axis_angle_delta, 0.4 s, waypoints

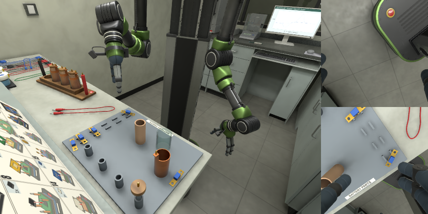R 430 -144 1051, -1 -1 -100, -79 -61 1, 65, tips 0 -42 146, 12 41 147, -12 40 146. L 167 316 674, -11 -10 -99, -69 -71 15, 126, tips 0 75 145, 12 -74 147, -12 -74 147. Base. Camera 912 194 1337, -79 -26 -56, -35 93 6

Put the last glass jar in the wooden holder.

right position: 4.8 16.2 -0.5; rotation: 0.03 -0.03 1.00 12.7; gripper: 6.5; thumb: 0.0 0.0 0.0; index: 0.0 0.0 0.0; middle: 0.0 0.0 0.0
left position: 0.0 0.0 0.0
base: 0.0 0.0 0.0
